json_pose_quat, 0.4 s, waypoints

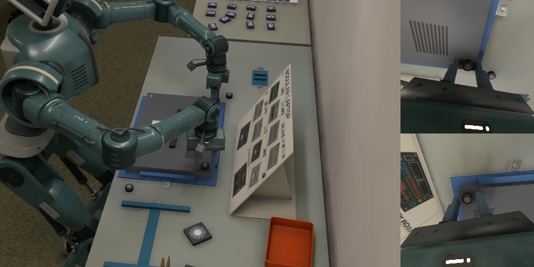R 517 -141 46, 1 0 -100, -99 -16 0, 38. L 511 201 46, 1 0 -100, 6 100 0, 38. Base. Camera 640 -1397 1220, -9 76 -64, 99 13 2
{"right": {"position": [0.517, -0.141, 0.046], "rotation": [0.001, -0.763, 0.646, -0.002], "gripper": 0.038}, "left": {"position": [0.511, 0.201, 0.046], "rotation": [0.003, 0.032, 0.999, -0.001], "gripper": 0.038}, "base": [0.000, 0.000, 0.000]}

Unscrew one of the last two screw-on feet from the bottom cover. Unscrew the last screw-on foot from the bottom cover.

{"right": {"position": [0.517, -0.140, 0.046], "rotation": [0.004, -0.369, 0.929, 0.000]}, "left": {"position": [0.511, 0.202, 0.046], "rotation": [0.001, 0.498, 0.867, -0.002]}}
